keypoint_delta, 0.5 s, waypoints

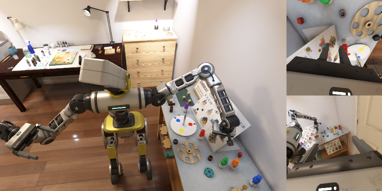R -425 569 366, 96 19 -20, -21 3 -98, 110. L 441 819 561, 7 97 25, -96 0 27, 31. Base. Camera 983, -1 65 76, 100 2 0

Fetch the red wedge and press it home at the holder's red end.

R500500501 L500500501500500499500500499 B578499501
